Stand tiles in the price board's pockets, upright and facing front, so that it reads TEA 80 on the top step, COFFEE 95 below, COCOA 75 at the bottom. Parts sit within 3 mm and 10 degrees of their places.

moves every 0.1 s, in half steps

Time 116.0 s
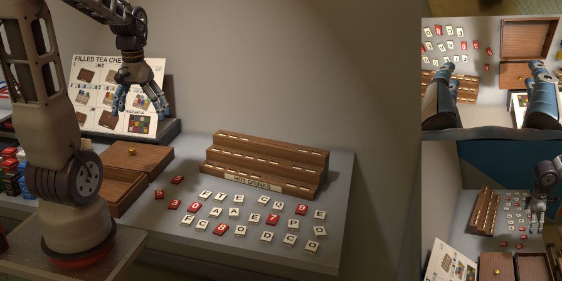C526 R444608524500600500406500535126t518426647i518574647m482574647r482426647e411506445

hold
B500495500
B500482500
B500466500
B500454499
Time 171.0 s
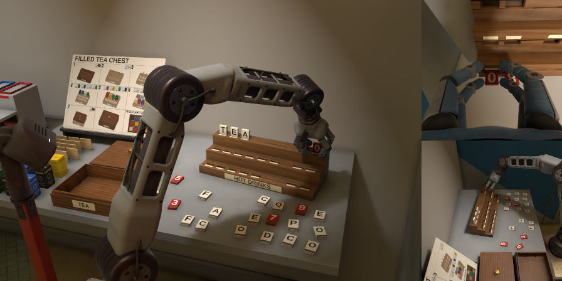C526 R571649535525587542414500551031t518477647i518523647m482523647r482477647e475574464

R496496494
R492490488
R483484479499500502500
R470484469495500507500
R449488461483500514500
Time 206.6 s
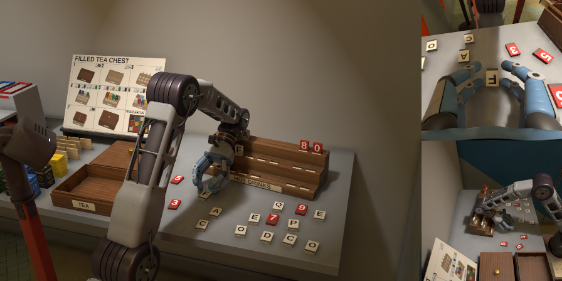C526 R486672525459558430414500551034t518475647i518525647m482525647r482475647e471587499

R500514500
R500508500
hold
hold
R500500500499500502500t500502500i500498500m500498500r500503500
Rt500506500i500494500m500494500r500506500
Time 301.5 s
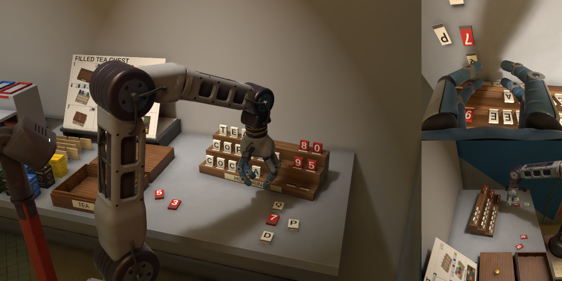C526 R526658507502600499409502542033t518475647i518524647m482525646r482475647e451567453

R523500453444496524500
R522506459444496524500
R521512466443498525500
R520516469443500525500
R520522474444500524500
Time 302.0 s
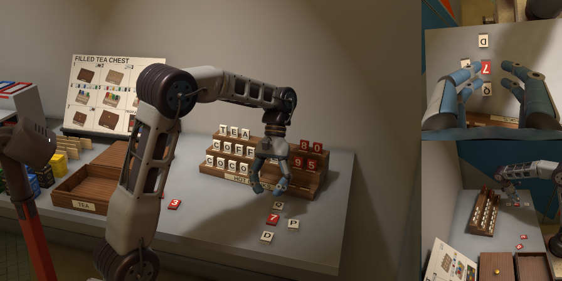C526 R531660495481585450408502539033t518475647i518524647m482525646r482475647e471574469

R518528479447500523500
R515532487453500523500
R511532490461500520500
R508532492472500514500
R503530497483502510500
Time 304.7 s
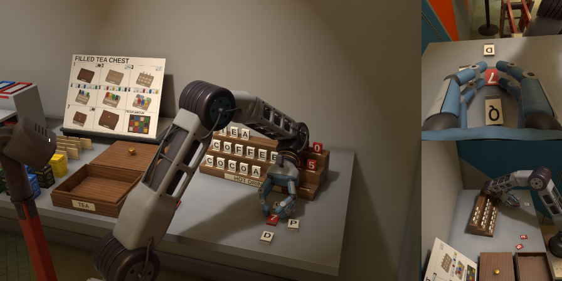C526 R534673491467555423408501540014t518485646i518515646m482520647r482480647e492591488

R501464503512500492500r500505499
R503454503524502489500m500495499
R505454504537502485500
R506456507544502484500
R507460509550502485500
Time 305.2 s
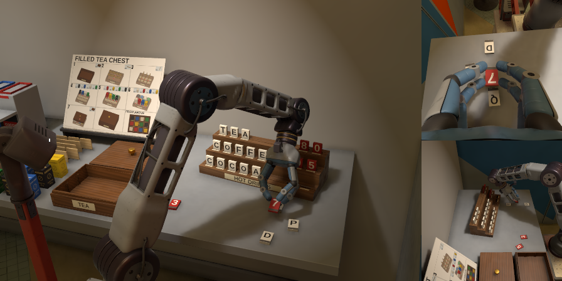C526 R535662493474579444409499541014t518485646i518515646m482520647r482480647e482581477

R510466511553502484500
R511470514553502484500
R512476518551502483500
R513480521552502481500
R514484523551502478500
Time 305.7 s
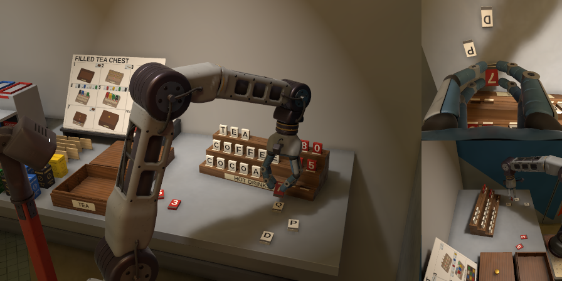C526 R539656499488599490409494541014t518485646i518515646m482520647r482480647e469571462

R517488527551502478500
R517492531550504476500
R518496534549506473500
R519502541547510472500
R522512544545512472500
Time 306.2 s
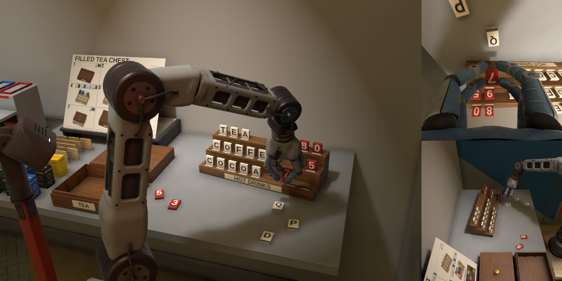C526 R545655511512593534410496544014t518485646i518515646m482520647r482480647e456567452

R522524544538512473500
R519534541527514477500
R512536532516510487500
R507534518
R505522509503502499500
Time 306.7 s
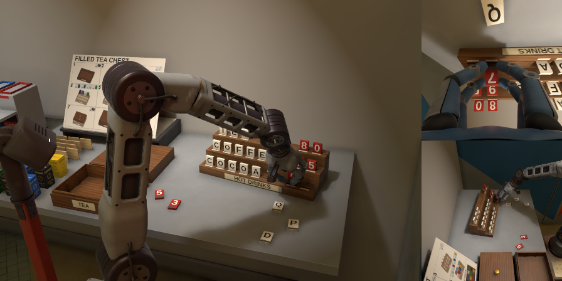C526 R549663519528583548414499551014t518485646i518515646m482520647r482480647e456567452

hold
R499500502
hold
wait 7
R500504500497498501500
R497508501
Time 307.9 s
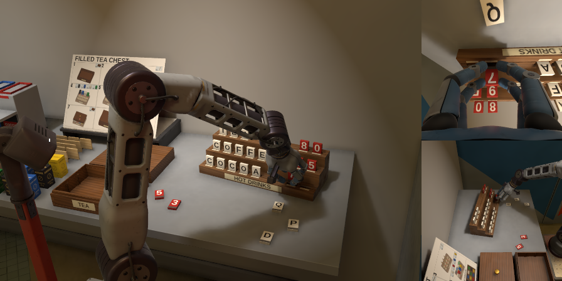C526 R549663519528583548414499551014t518485646i518515646m482520647r482480647e457568453

R499512502
R500514500
R500516500
R500516500
hold
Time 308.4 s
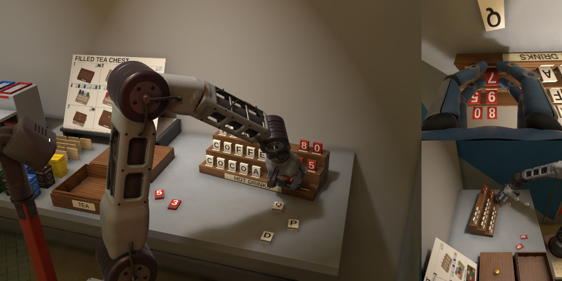C526 R549667520527584547414500550014t518485646i518515646m482520647r482480647e459568454

hold
hold
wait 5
R500502500
Rt500497500i500502500m500497499r500503499
R500502500t500493501i500506501m500502500r500498500
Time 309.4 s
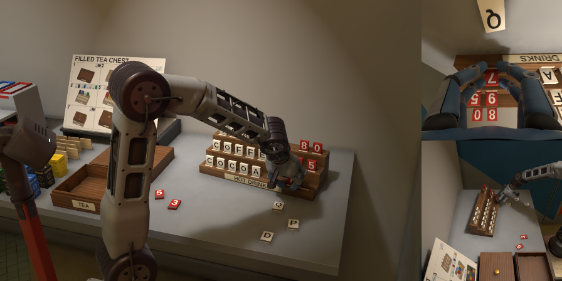C526 R549668520527584547414500551015t518485646i518516646m482520647r482480647e459568454

Rt500491501i500509501m500505500r500496500
Rt500492501r500496500
R499500497
R496496494t500498500
R491490490i500501500
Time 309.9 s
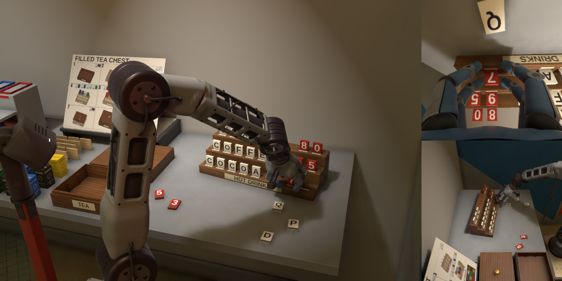C526 R549667519527584547414499550034t518475647i518524647m482525647r482475647e458568453

R479484484
R464480482
R437478484498496506500
R411478490494492513500
R391480494490490518500
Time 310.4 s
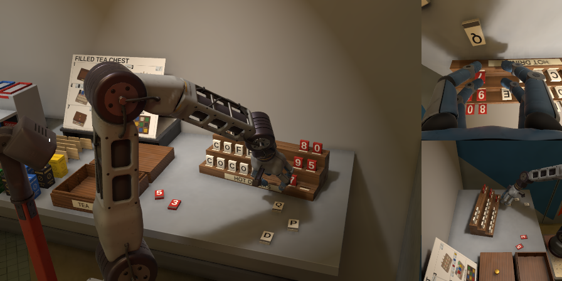C526 R535662515522586547412497548034t518475647i518525647m482525647r482475647e446566447

R383484497488488519500
R379488502484484517500
R378490504481480518500
R379494508478478516500
R378496510474476515500
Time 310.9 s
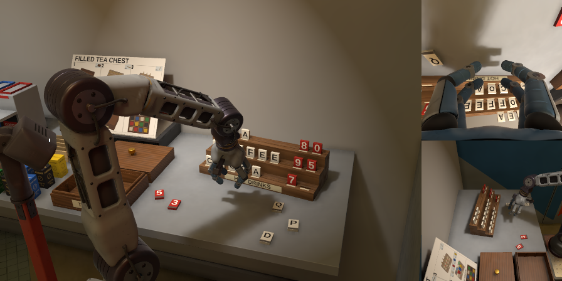C526 R502659515503594534407490536034t518475647i518525647m482525647r482475647e432566438

R377500512470472513500
R377504512467468510500
R380508515463466506500
R385512518460464502500
R394518519458464497500
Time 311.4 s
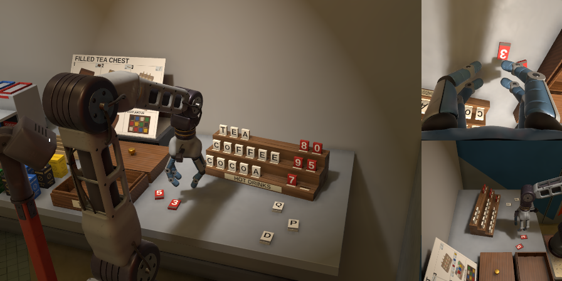C526 R469661517493600501401493511034t518475647i518525647m482525647r482475647e436566436

R405522518459466495500
R423526517462474492500
R442530514468480493500
R463532510476486496500
R481528505484492497500
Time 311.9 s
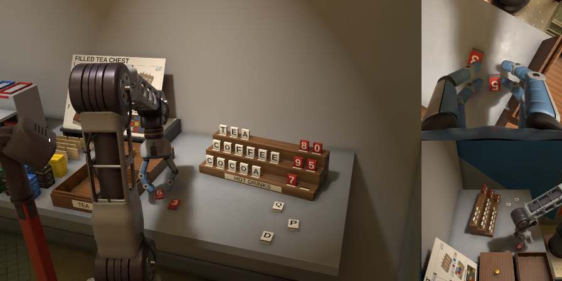C526 R451668520503595469401500489034t518475647i518525647m482525647r482475647e440566455

R492518503
R499506502497500501500
hold
R500500500
R500502500
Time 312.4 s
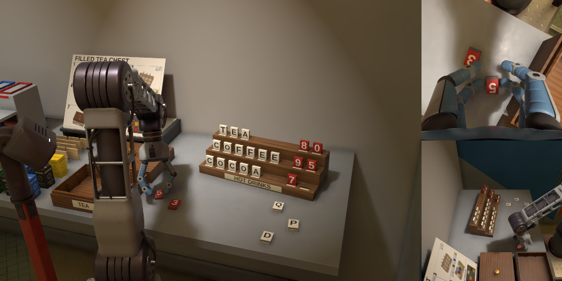C526 R450670520504594465401500488034t518475647i518525647m482525647r482475647e440567459

R500514500
R502528501500502500500
R502526501
R500514500
R500506500
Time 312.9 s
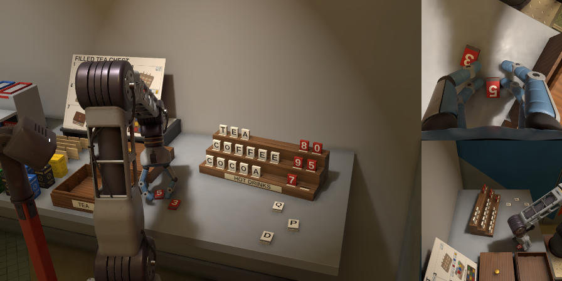C526 R450675520504594465401500489034t518475647i518525647m482525647r482475647e441567462

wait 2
Rt500502500i500498500m500498500r500502500
Rt500505500i500494500m500494500r500506500
R500500500498500499500t500509500i500491500m500491500r500505500
Rt500505500i500495500m500495500r500505500
Rt500505500i500494500r500502500
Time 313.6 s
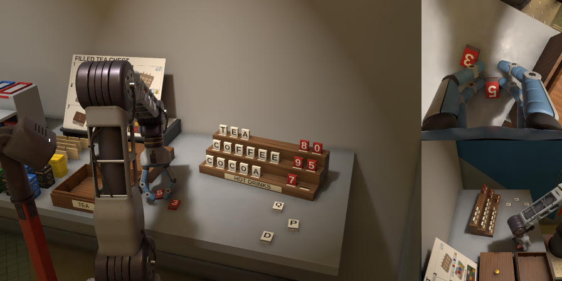C526 R450675520504593465401500489020t518482647i518518647m482520647r482479647e441567462

Rt500501500i500497499m500496499r500504499
Rt500501499m500495498r500505498
R500502500500502500500
R498502499500504500500
R498500499500508500500r500504499
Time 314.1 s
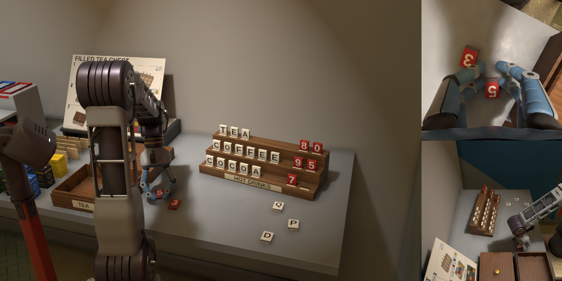C526 R450675520503593464400500490016t518484646i518515646m482519647r482480646e441567462

R499500497500516500500m500496499
R499500497500524500500
R499500497500528500500
R498500499500532500500
R498500499500534500500
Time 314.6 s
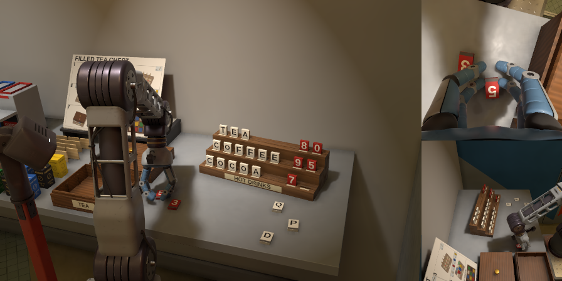C526 R449675519495593465401500513016t518484646i518515646m482519647r482480647e441567462

R500500500500534500500
R500500500500530500500
R498500499500526500500
R498500499500518500500
R500500500500512500500
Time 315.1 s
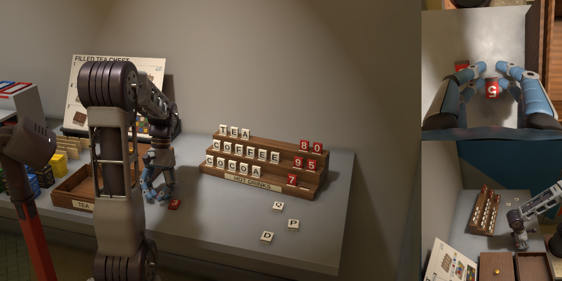C526 R449675519487593467407500538016t518484646i518515646m482519647r482480647e442567461

hold
hold
hold
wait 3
R500500500499500502500
Rt500499500i500502500m500498499r500503499
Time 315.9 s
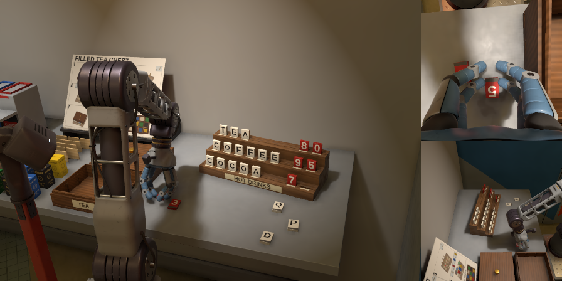C526 R449675519485593467408500540016t518484646i518515646m482519647r482480647e442567461

Rt500495501i500506501m500502500r500499500
Rt500492501i500509501m500505500r500496500
Ri500508501m500505500r500495500
R500500500497500501500i500506500m500504500
R501498503497498503500t500498500i500503500r500498500
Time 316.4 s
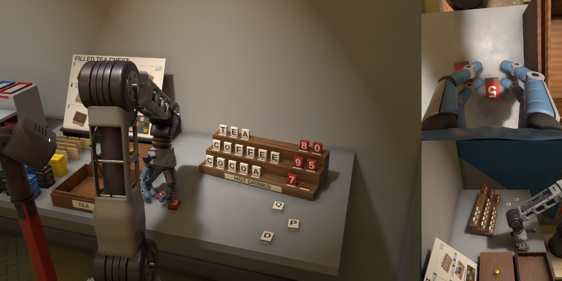C526 R449675520485593466408500540033t518476647i518524647m482525647r482475647e443567462

R504498506494494504500
R506498511484494506500
R508498517474498510500
R508500521463500515500
R509500524458500517500
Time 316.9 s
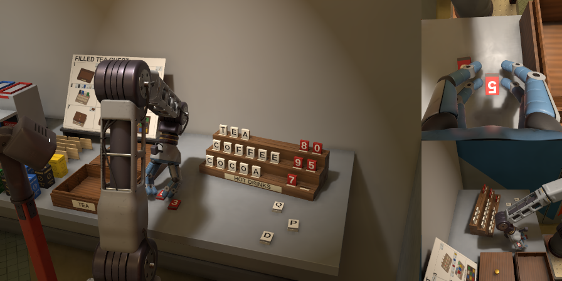C526 R450674523478581446407499537034t518475647i518525647m482525647r482475647e446571477

R509502524458500517500
R509502524458500517500
R510504522461500516500
R509504519468500514500
R505504513476500509500
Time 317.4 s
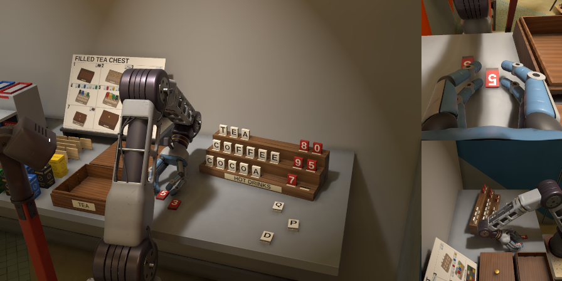C526 R453673528468554422407499537034t518475647i518525647m482525647r482475647e453584502

R501504507484500506500
R500504504
R500506500
R500506500
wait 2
R500502500500500500500t500504500i500496500m500497500r500503500
R500500500499500502500t500507500i500493500m500493500r500507500
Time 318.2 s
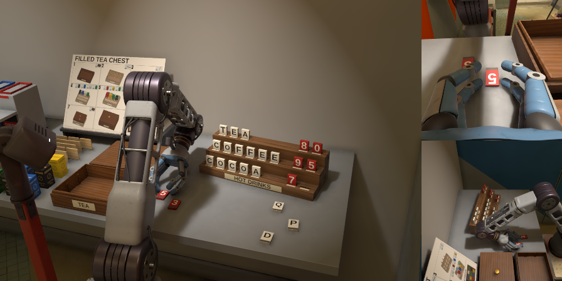C526 R453673529467549419407500538033t518475647i518524647m482525647r482475647e454587506

Rt500510500m500490500r500510500
R500500500500500500500t500505500i500495500m500495500r500505500
Rt500504500i500495500m500500499r500500499
Rt500501499i500497499m500496498r500504498
hold
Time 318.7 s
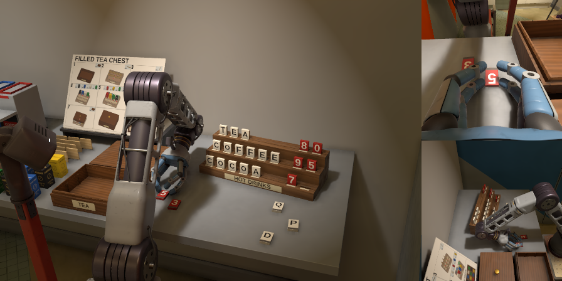C526 R453673529467548419407500537016t518485647i518516647m482521646r482479646e454587506

R500498500
R503482499507502499500
R506464496517502496500
R519444491528506497500
R534432487537512496500
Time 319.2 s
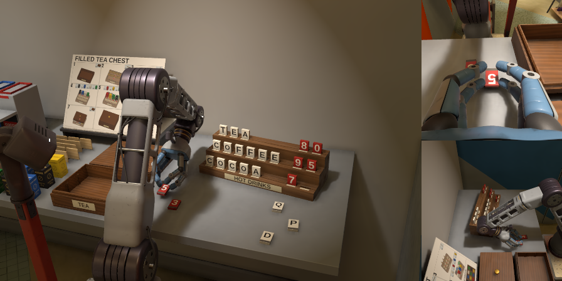C526 R455667528466558426408497539015t518485646i518515646m482520646r482479646e454581497

R549432482545516498500
R560438478551518498500
R570446478553520494500
R575454478553520493500
R582462477552518490500
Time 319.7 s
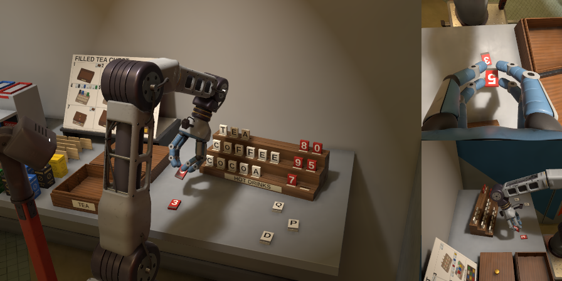C526 R471652524459585468416478549015t518485646i518515646m482520646r482479646e452569467

R589466475550518485500
R597472477548518479500
R604476476548518475500
R615482476545516472500
R621488476540514467500
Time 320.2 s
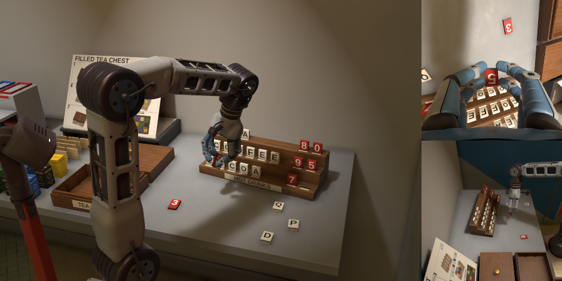C526 R499644519475595516419470551015t518485646i518515646m482520646r482479646e445566449

R624498480536512463500
R625504482529510463500
R625512482523506462500
R625522484519504462500
R621536487513504464500
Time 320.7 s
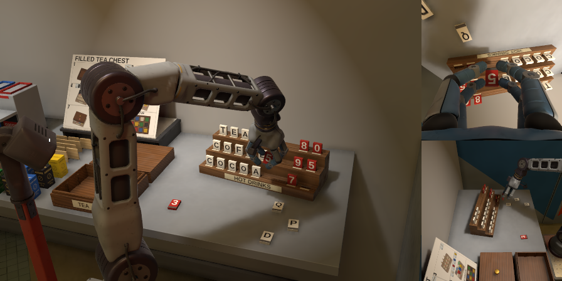C526 R535646515508590543415484550015t518485646i518515646m482520646r482479646e448566448

R616548489507502468500
R594558495502500475500
R570564500499500482500
R540558504497500492500
R517544505497500501500
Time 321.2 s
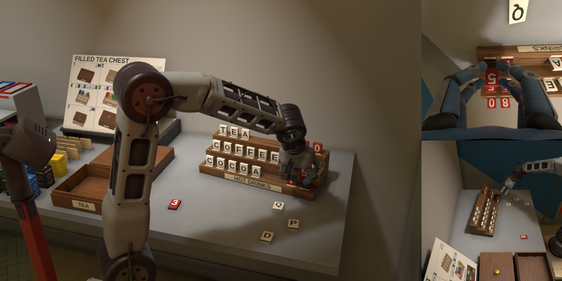C526 R558660514525586545414499551015t518485646i518515646m482520646r482479646e462569453

R505524504498500504500
R501510503
hold
hold
hold
R500500500
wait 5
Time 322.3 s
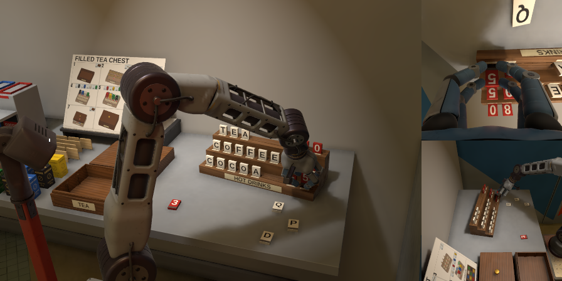C526 R558663514524586544414498551015t518485646i518515646m482520646r482479646e464569454

R500504500498500499500
R500508500496500498500
R500512500
R500514500
R499516502
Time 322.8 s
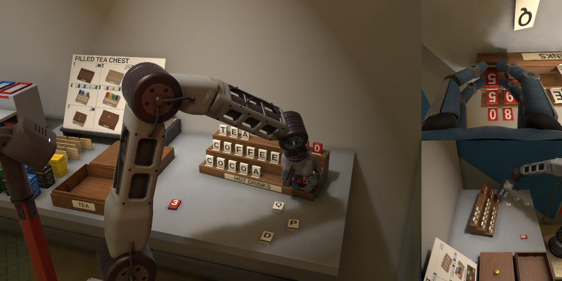C526 R558666514525587543414499551015t518485646i518515646m482520646r482479646e465569455

R500514500
R500510500
hold
hold
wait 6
R500502500t500498500i500501500m500497499r500503499
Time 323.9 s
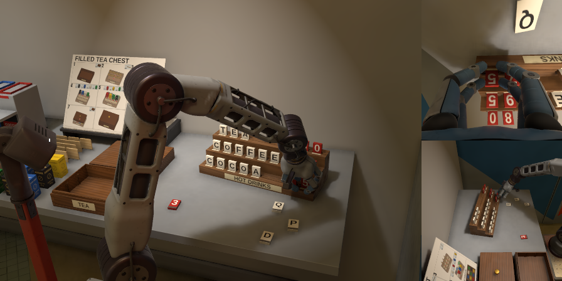C526 R558668514525587543414500551015t518485646i518515646m482520646r482479646e466570455

Rt500495501i500505501m500501500r500499500
Rt500491501i500509501m500504500r500496500
Rm500505501
Rt500495500i500506500m500504500r500496500
R498496495r500498500
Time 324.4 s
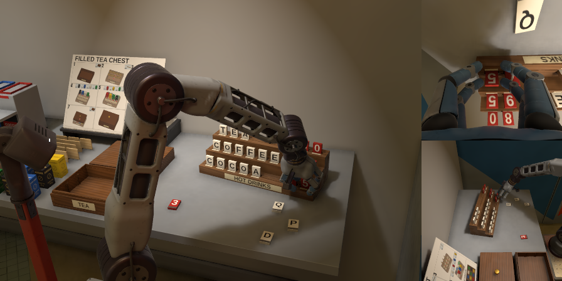C526 R558668514525587543414500551032t518476647i518524647m482524647r482476646e466570455

R492490488m500501500
R485478485501502498500
R479464484502502496500
R470438489503502497500
R461416494505504498500
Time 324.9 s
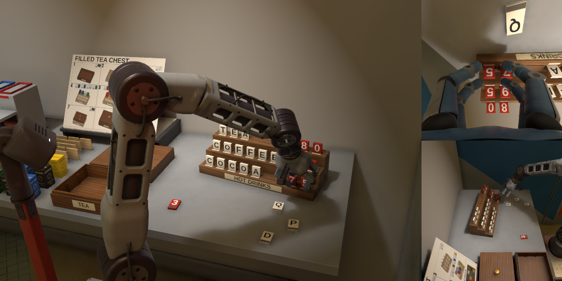C526 R554659511527586544415500552034t518475646i518525646m482525647r482475646e457567451

R453402503507502499500
R451396512507500499500
R450394515507500499500
R452396516507498499500
R457406514506498496500
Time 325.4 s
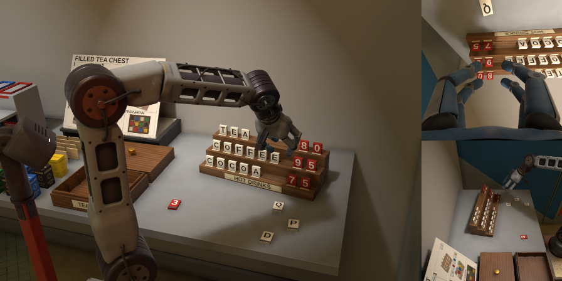C526 R540631513529582549415499553034t518475646i518525646m482525647r482475646e438566443

R464422513506498496500
R474442509506498496500
R483462504504498495500
R490482502
R497494501
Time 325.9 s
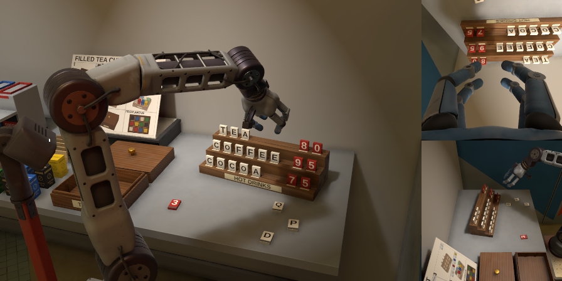C526 R534617515532579552414500552034t518475646i518525646m482525647r482475646e430566439

hold
hold
R500498500t500498500i500502500m500502500r500498500
R500496500501500498500t500494500i500506500m500505500r500495500
R500492500t500491500i500509500m500509500r500491500
